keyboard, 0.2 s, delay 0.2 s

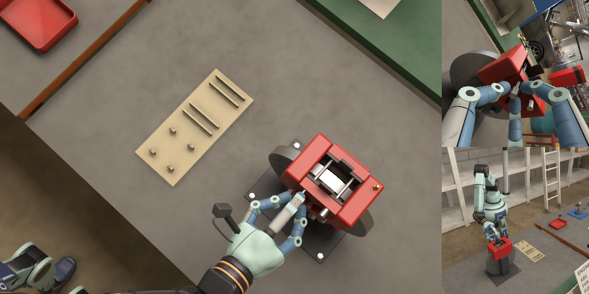R 123 818 103, 64 31 71, 75 -48 -46, 18, tips 0 -17 146, 15 9 146, -15 8 146. Base. Camera 1837, 0 97 24, 100 0 0

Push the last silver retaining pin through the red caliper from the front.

> a9 r1 s11 z2
